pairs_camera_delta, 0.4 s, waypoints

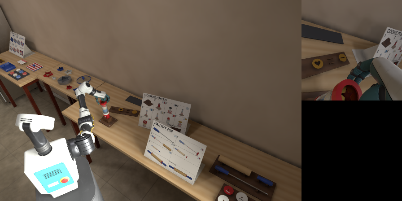R -403 10 1811, 6 76 64, 94 -26 22, 58, tips 14 7 124, 24 80 125, 7 81 125, -10 43 56, -22 42 51. Base. Camera 1380, -6 -76 -64

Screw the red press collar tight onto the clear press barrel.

position x=-1 y=+0 z=+0 rotation rx=-2.4 ry=-28.2 rz=-23.6 grip=+12 thumb thumb_x=+0 thumb_y=-4 thumb_z=+0 index index_x=+0 index_y=+9 index_z=+0 middle middle_x=+0 middle_y=+8 middle_z=+0 ring ring_x=+0 ring_y=-2 ring_z=+7 little little_x=+0 little_y=-2 little_z=+6 | base forward=+0 left=+0 turn_left=+0.0
